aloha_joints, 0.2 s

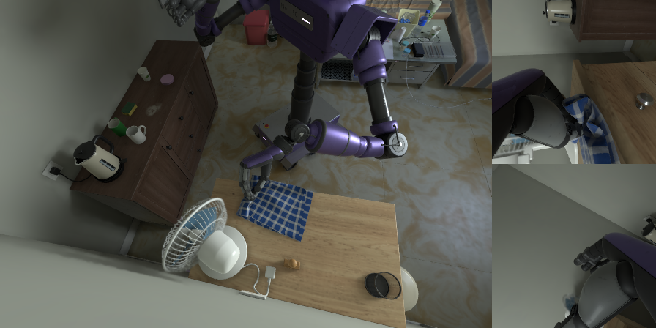R joints 65 23 -22 135 -140 71 -51, 642 -33 543, 17 97 17, 99 -16 -5, 168, tips 26 -18 216, 37 182 218, 7 183 219, -22 184 213, -49 181 180. L joints 31 57 -18 119 27 -63 -19, 844 589 28, 56 56 -61, -75 66 -9, 0, tips 27 -79 216, 29 -101 222, 7 -81 216, -22 -88 213, -48 -92 191. Torso joints 400. Camera 982 926 992, -18 -44 -88, -83 55 -11
[0.535, 0.987, -0.309, 2.079, 0.467, -1.098, -0.336, 0.00, 0.027, -0.079, 0.216, 0.029, -0.101, 0.222, 0.007, -0.081, 0.216, -0.022, -0.088, 0.213, -0.048, -0.092, 0.191, 1.129, 0.393, -0.391, 2.361, -2.442, 1.231, -0.887, 1.00, 0.026, -0.018, 0.216, 0.037, 0.182, 0.218, 0.007, 0.183, 0.219, -0.022, 0.184, 0.213, -0.049, 0.181, 0.180, 0.400]

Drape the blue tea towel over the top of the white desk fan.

[0.610, 0.908, -0.370, 2.085, 0.413, -1.166, -0.335, 0.00, 0.032, -0.122, 0.194, 0.034, -0.064, 0.207, 0.008, -0.075, 0.212, -0.022, -0.089, 0.213, -0.048, -0.092, 0.191, 1.128, 0.394, -0.389, 2.360, -2.440, 1.227, -0.889, 1.00, 0.026, -0.018, 0.216, 0.037, 0.182, 0.218, 0.007, 0.183, 0.219, -0.022, 0.184, 0.213, -0.049, 0.181, 0.180, 0.400]
